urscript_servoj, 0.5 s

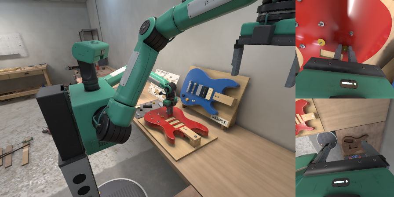R joints 146 -7 93 78 -145 -104 -77, 387 -569 543, 0 0 -100, 0 -100 0, 110. L joints 104 20 -112 96 -78 72 -11, 578 38 82, 0 1 -100, 99 12 0, 21. Torso joints 626. Base. Camera -19 -737 655, 42 81 -41, 87 -49 -6
servoj([2.5550, -0.1157, 1.6196, 1.3678, -2.5291, -1.8078, -1.3496]) # right
rq_move(0) # right
servoj([1.8145, 0.3415, -1.9555, 1.6710, -1.3692, 1.2590, -0.1959]) # left
rq_move(207) # left
set_torso([0.626])
set_base([0.000, 0.000, 0.0000])

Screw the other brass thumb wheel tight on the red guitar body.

servoj([2.5553, -0.1153, 1.6194, 1.3666, -2.5294, -1.8086, -1.3494]) # right
servoj([1.7649, 0.3574, -1.8885, 1.6685, -1.4149, 1.3126, -1.2855]) # left
rq_move(255) # left
set_base([0.000, 0.000, -0.0002])
